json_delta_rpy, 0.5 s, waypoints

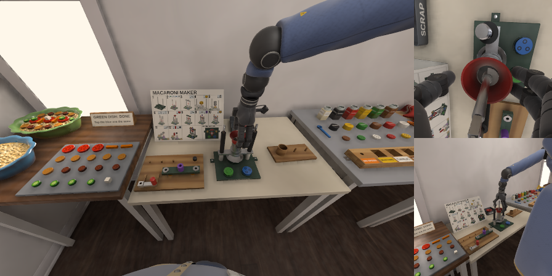R 630 -67 174, 14 5 -99, -97 -18 -14, 89, tips 0 -57 176, 15 55 178, -15 55 178. Head 8 42. Camera 139 7 587, 74 11 -67, 14 -99 0

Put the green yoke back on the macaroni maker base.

{"arm": {"position": {"x": -0.5, "y": 0.7, "z": 99.8}, "rotation": {"roll": -0.3, "pitch": -0.1, "yaw": 0.0}, "thumb": {"thumb_x": 0.0, "thumb_y": 2.3, "thumb_z": 0.0}, "index": {"index_x": 0.0, "index_y": -2.3, "index_z": 0.0}, "middle": {"middle_x": 0.0, "middle_y": -2.3, "middle_z": 0.0}}}
